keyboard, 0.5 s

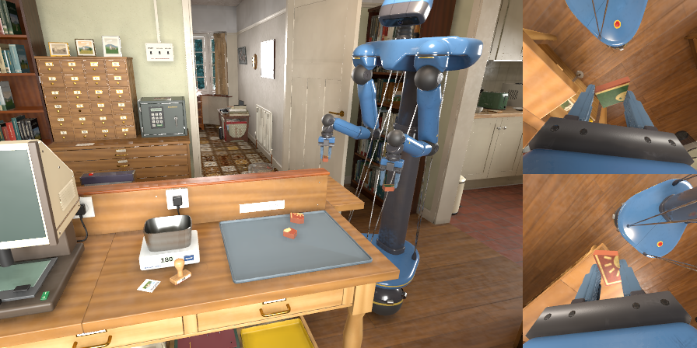R 395 547 1849, 0 100 0, 97 0 -25, 35. L 611 547 1398, -1 100 0, 85 0 -53, 54. Base. Camera 642, 0 34 94, 100 0 0

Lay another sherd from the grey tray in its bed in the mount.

R> x35 L> x10 B -14 -122 5.6
